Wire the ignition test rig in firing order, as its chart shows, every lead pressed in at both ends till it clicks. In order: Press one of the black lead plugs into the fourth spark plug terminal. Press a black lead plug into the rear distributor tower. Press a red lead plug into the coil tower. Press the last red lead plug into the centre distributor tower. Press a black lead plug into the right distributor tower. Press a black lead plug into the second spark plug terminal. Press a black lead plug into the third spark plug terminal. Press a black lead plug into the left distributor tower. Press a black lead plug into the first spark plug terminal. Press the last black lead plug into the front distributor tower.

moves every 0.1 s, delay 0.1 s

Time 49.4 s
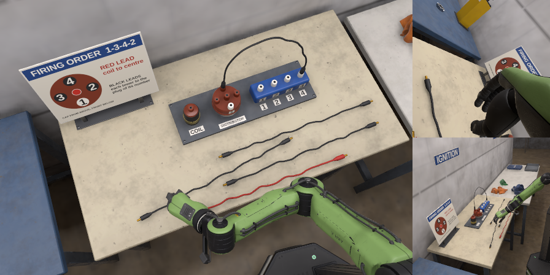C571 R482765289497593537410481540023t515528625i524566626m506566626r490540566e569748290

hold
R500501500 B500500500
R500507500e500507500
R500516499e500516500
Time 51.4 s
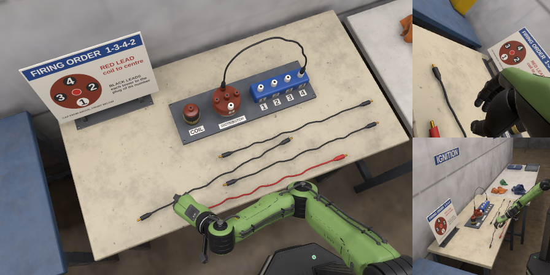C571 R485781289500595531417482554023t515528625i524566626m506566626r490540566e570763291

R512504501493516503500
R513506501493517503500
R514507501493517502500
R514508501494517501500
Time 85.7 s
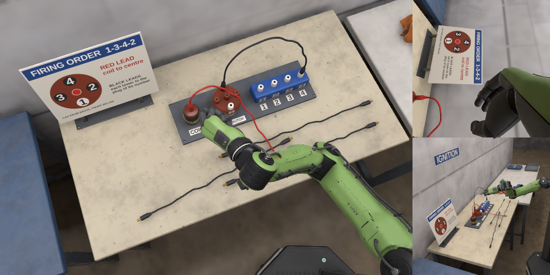C571 R508721341510559580406479528024t515527624i524566625m506566626r490540566e580741314

R501480499e502479501
R501485499e501484500
R500492500
hold
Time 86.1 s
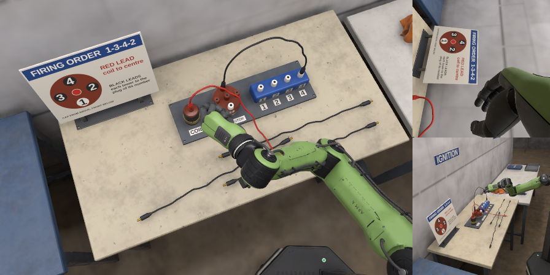C571 R508714341510559580406479528024t515527624i524566625m506566626r490540566e581734314

hold
hold
hold
hold
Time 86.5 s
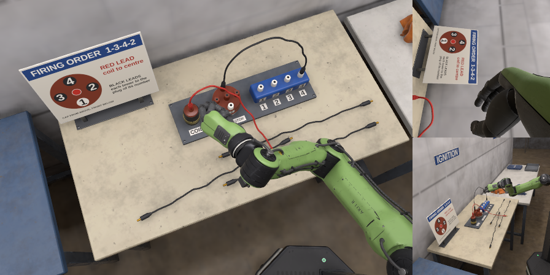C571 R508714341510559580406479528024t515527624i524566625m506566626r490540566e581733314

B504500500
B512500499
B522500499
B531500498
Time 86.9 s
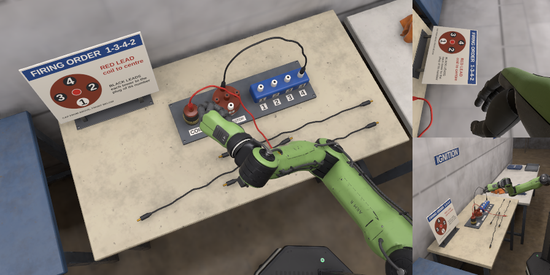C571 R506714341510559580406478528024t515527624i524566625m506566626r490540566e579733314

B539500498
B546500497
B554500497
B560500496
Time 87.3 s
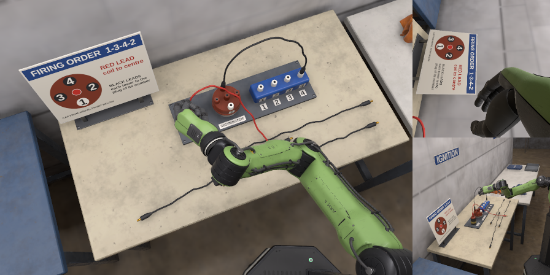C571 R489714342511559580407478528024t515527624i524566625m506566626r490540566e564733314

B565500496
B569500496
B572500496
B574500495
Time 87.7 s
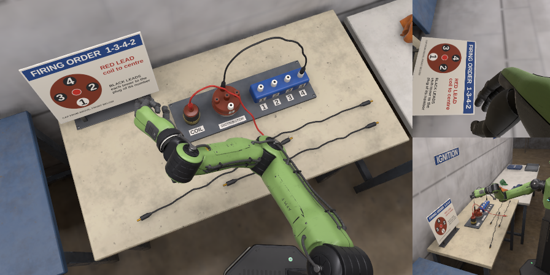C571 R464714344511559580407479529024t515527624i524566625m506566626r490540566e540733316

B575499495
B574499495
B573500497
B570500498
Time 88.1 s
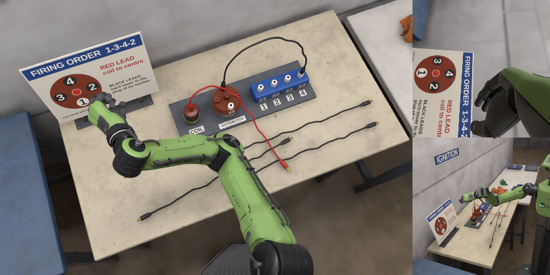C571 R435714348513559580407479531024t515527624i524566625m506566626r490540566e511733318

B567500497
B562500496
B556500497
B549500496
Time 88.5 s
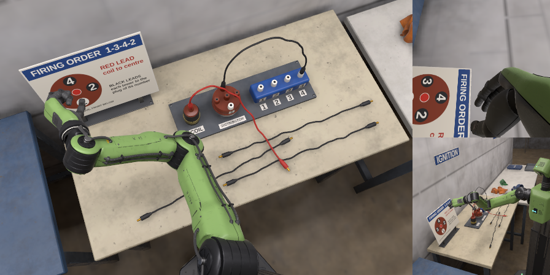C571 R409714350513559580407479531024t515527624i524566625m506566626r490540566e484733320

B541500497
B533500498
B525500499
B516500499
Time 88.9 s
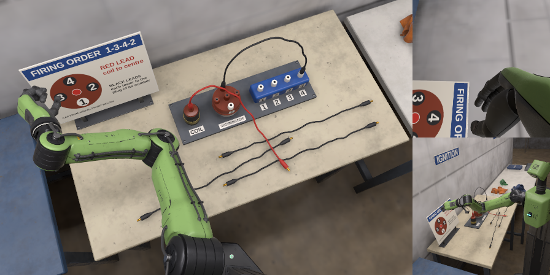C571 R394714352514559579408479532024t515527624i524566625m506566626r490540566e468733321

hold
B501500496
B499500488
R502499499 B500500477
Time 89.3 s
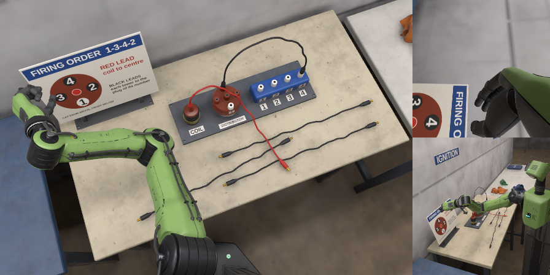C571 R393714353515559579408479533024t515527624i524566625m506566626r490540566e464733322

R500500500500500500500 B500500467
B500500459
R501500501 B500500451
B500500442
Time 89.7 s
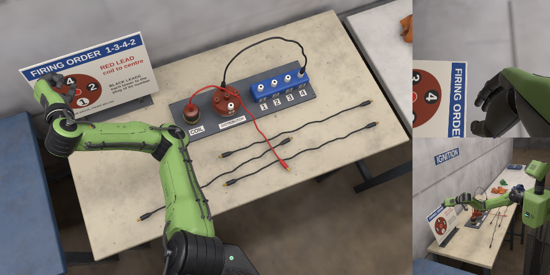C571 R408714363522559578412479542024t515527624i524566625m506566626r490540566e474733325

B500500435
R501500500500500500500 B500500429
B500500424
B500500419
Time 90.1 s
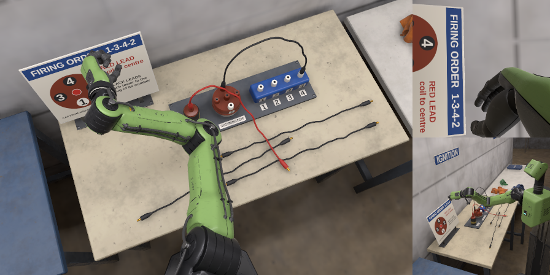C571 R440714378537559572421479558024t515527624i524566625m506566626r490540566e496733328

B500500417
B500500414
B500500413
B500500412
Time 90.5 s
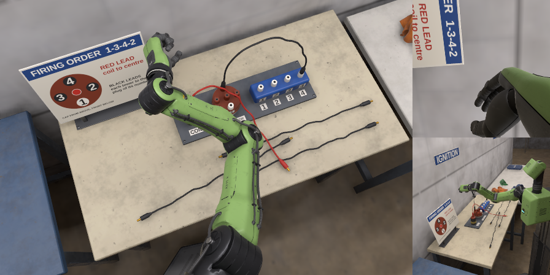C571 R482714389553559561437479575024t515527624i524566625m506566626r490540566e525733327

B500500414
B500500416
B500500418
B500500424
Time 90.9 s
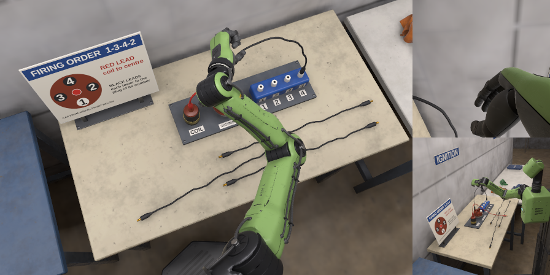C571 R527714389566559547457479588024t515527624i524566625m506566626r490540566e553733318

B500500428
B500500435
B500500442
B500500450
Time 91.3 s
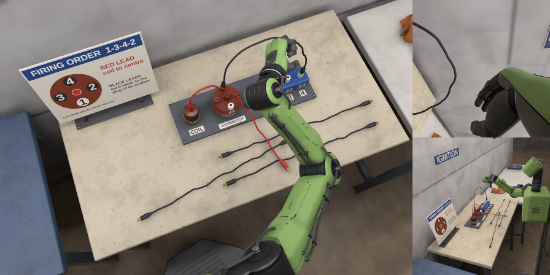C571 R563714380574559533475479595024t515527624i524566625m506566626r490540566e575733305

R499500500 B500500459
B500500468
B500500477
R498499500 B500500486
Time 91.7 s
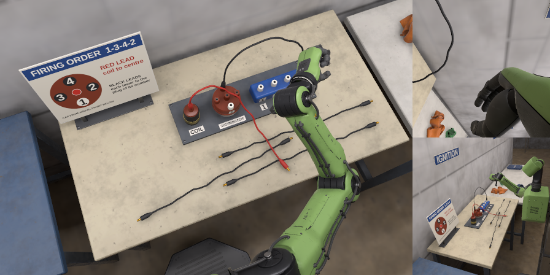C571 R582714373577559524486479597024t515527624i524566625m506566626r490540566e587733296

hold
hold
R499500500500500500500
hold
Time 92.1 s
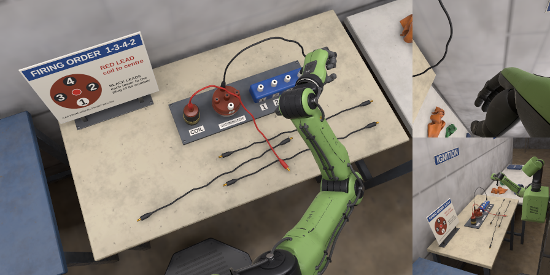C571 R584714371577559523487479597024t515527624i524566625m506566626r490540566e589733294

R500500500
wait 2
R496510494502502504500
R493520488503505509500
R489530483505508514500
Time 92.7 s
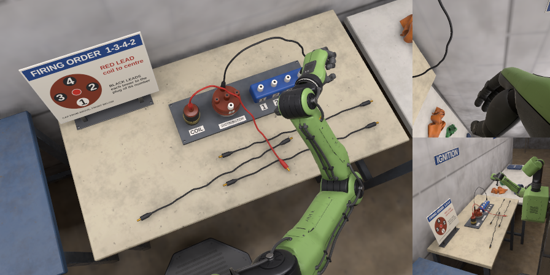C571 R583715371576560523488477597024t515527624i524566625m506566626r490540566e589734293

R485536482506509518500
R482541480507510520500
R482543478507511521500
R484544475506512520500
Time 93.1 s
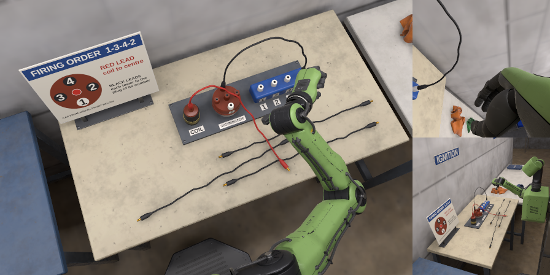C571 R577730364563575521506469595024t515527624i524566625m506566626r490540566e592738287

R487544472504513519500
R490543469503513517500
R493541468503514516500
R495541466502515515500
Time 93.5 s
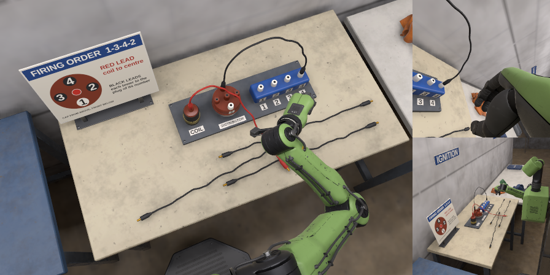C571 R571748352545588517531467589024t515527624i524566625m506566626r490540566e594744278

R497541465500515514500
R498542466499516513500
R499542468499516513500
R499541473499516512500
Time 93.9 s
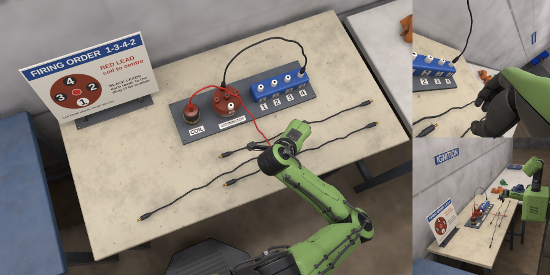C571 R569766338530595511555473579024t515527624i524566625m506566626r490540566e597748268

R498537479499515511500
R498532487498512509500
R498525493498508506500
R499515497499504503500
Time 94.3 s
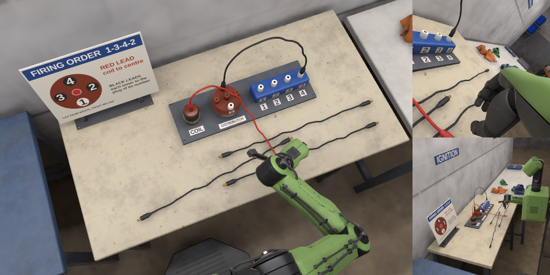C571 R568781329516599505573484566024t515527624i524566625m506566626r490540566e595753260

hold
hold
R499499500500500500500
R499501501
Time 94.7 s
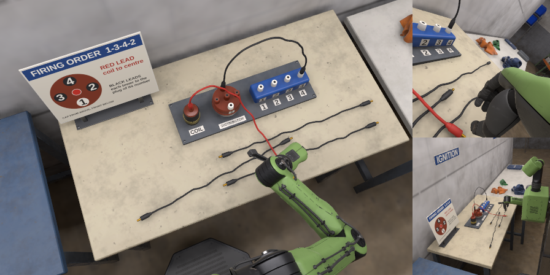C571 R568785328514599504576487563024t515527624i524566625m506566626r490540566e594755258

R500507502497501500500
R502515503495503501500
R501521503494504502500
R500524503494503502500
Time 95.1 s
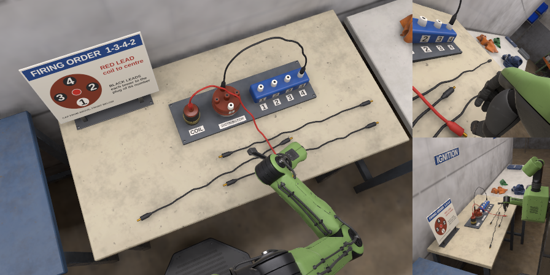C571 R568788328513599500577490562024t515527624i524566625m506566626r490540566e592757258

R500525502495502502500
R500525501496502503500
R500522500
R499519500499501503500
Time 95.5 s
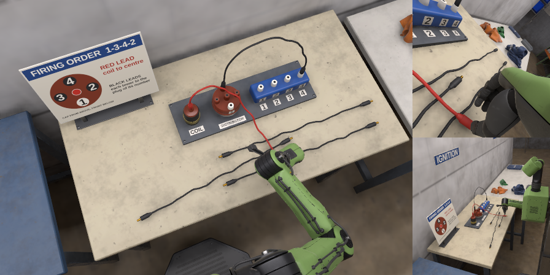C571 R568798329509599492580497560024t515527624i524566625m506566626r490540566e587761258

R500515499
R500511499500500502500
R498507498501500502500
R496503497
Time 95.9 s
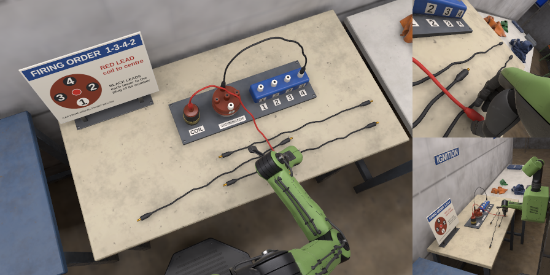C571 R568805329506599491581500559024t515527624i524566625m506566626r490540566e586763256

R495501496501499502500
R495502496501499502500
R497504497501500502500
R499505499i500499500
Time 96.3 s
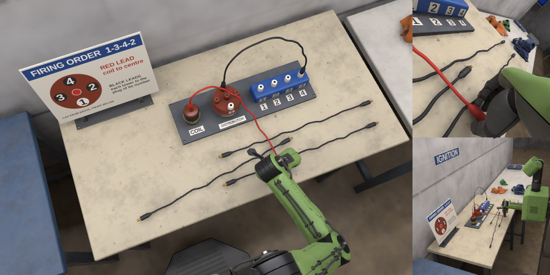C571 R567806327504600493580501560024t515527624i524567625m506566626r490540566e586763254

R501505500
R501507499500500501500
hold
hold
